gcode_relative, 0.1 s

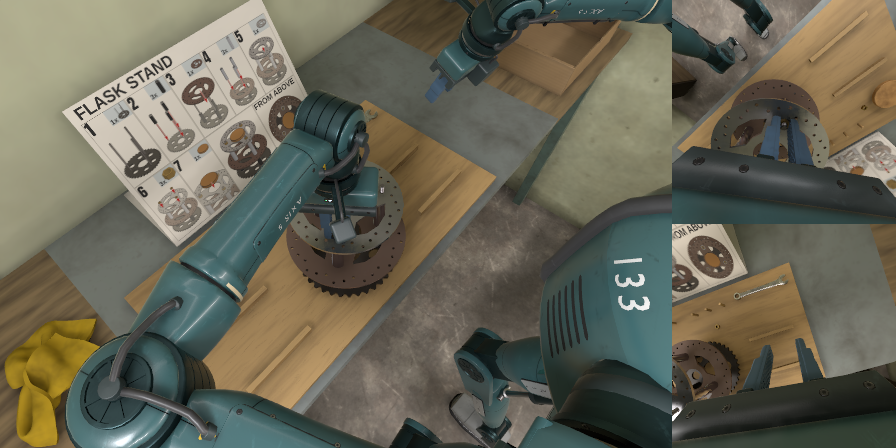R 460 -272 213, 37 -3 -93, -10 -99 -1, 32. L 415 52 192, -1 1 -100, 80 60 0, 12. Base. Camera 186 280 724, 38 -37 -85, -74 -67 -3

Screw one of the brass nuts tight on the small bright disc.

T2 G91 G1 X0.0 Y0.0 Z0.0 A0.0 B0.0 C11.3 S26.9
